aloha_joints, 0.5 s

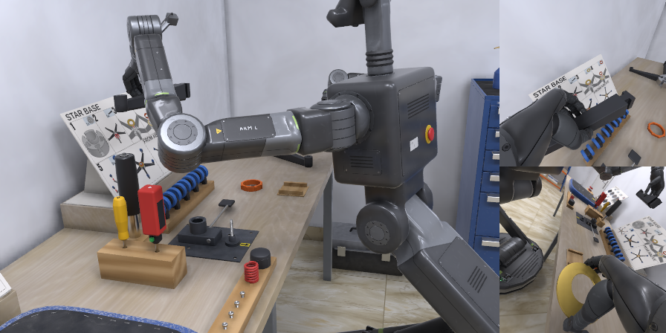R joints 45 80 -37 115 119 -73 -60, 360 -292 133, 0 7 -100, 7 100 7, 96, tips 17 -14 121, 22 112 121, 4 111 123, -13 109 121, -28 102 104. L joints 91 56 -41 91 87 -90 39, 532 289 381, 0 -44 -90, -100 2 -1, 26, tips 16 -26 124, 20 -69 126, 4 -67 125, -13 -65 121, -28 -64 109. Torso joints 222. Base. Camera -448 1118 591, 60 -74 -32, -79 -62 -4
[1.594, 0.979, -0.710, 1.583, 1.511, -1.579, 0.688, 0.28, 0.016, -0.026, 0.124, 0.020, -0.069, 0.126, 0.004, -0.067, 0.125, -0.013, -0.065, 0.121, -0.028, -0.064, 0.109, 0.794, 1.404, -0.647, 1.999, 2.072, -1.272, -1.041, 1.00, 0.017, -0.014, 0.121, 0.022, 0.112, 0.121, 0.004, 0.111, 0.123, -0.013, 0.109, 0.121, -0.028, 0.102, 0.104, 0.222, 0.000, 0.000, 0.000]

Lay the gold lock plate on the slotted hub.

[1.660, 0.743, -0.802, 1.650, 1.437, -1.570, 0.866, 0.12, 0.019, -0.058, 0.111, 0.020, -0.052, 0.121, 0.005, -0.059, 0.122, -0.012, -0.060, 0.120, -0.028, -0.065, 0.109, 0.794, 1.410, -0.643, 1.994, 2.079, -1.277, -1.046, 1.00, 0.015, -0.002, 0.123, 0.021, 0.104, 0.124, 0.004, 0.102, 0.125, -0.012, 0.105, 0.122, -0.028, 0.102, 0.104, 0.222, 0.000, 0.000, 0.000]
